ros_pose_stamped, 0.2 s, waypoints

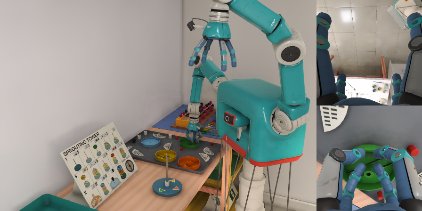R 114 -494 58, 0 -1 -100, 80 -60 0, 22, tips 0 -18 123, 17 0 123, 0 18 123, -18 0 123. L 394 334 716, 10 0 -100, 0 -100 0, 126, tips 0 73 123, 73 0 123, 0 -73 123, -73 0 123. Base. Camera 839 1264 916, -26 -91 -31, -96 28 -2
right_pose: {position: {x: 0.1144, y: -0.4940, z: 0.0580}, orientation: {x: 0.895, y: 0.446, z: -0.003, w: 0.003}}
right_gripper: {position: 0.0221}
right_thumb: {thumb_x: 0.0000, thumb_y: -0.0179, thumb_z: 0.1231}
right_index: {index_x: 0.0175, index_y: 0.0000, index_z: 0.1228}
right_middle: {middle_x: 0.0000, middle_y: 0.0176, middle_z: 0.1230}
right_ring: {ring_x: -0.0176, ring_y: 0.0000, ring_z: 0.1226}
left_pose: {position: {x: 0.3943, y: 0.3338, z: 0.7162}, orientation: {x: -0.999, y: 0.000, z: -0.049, w: 0.001}}
left_gripper: {position: 0.1261}
left_thumb: {thumb_x: 0.0000, thumb_y: 0.0727, thumb_z: 0.1231}
left_index: {index_x: 0.0728, index_y: 0.0000, index_z: 0.1231}
left_middle: {middle_x: 0.0000, middle_y: -0.0728, middle_z: 0.1231}
left_ring: {ring_x: -0.0728, ring_y: 0.0000, ring_z: 0.1231}
base: {forward: 0.0000, left: 0.0000, turn_left: 0.000}

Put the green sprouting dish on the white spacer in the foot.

right_pose: {position: {x: 0.1137, y: -0.4925, z: 0.0419}, orientation: {x: 0.896, y: 0.445, z: -0.003, w: 0.002}}
right_gripper: {position: 0.0227}
right_thumb: {thumb_x: 0.0000, thumb_y: -0.0180, thumb_z: 0.1231}
right_index: {index_x: 0.0178, index_y: 0.0000, index_z: 0.1229}
right_middle: {middle_x: 0.0000, middle_y: 0.0182, middle_z: 0.1234}
right_ring: {ring_x: -0.0180, ring_y: 0.0000, ring_z: 0.1228}
left_pose: {position: {x: 0.3945, y: 0.3337, z: 0.7161}, orientation: {x: -0.999, y: 0.000, z: -0.049, w: 0.001}}
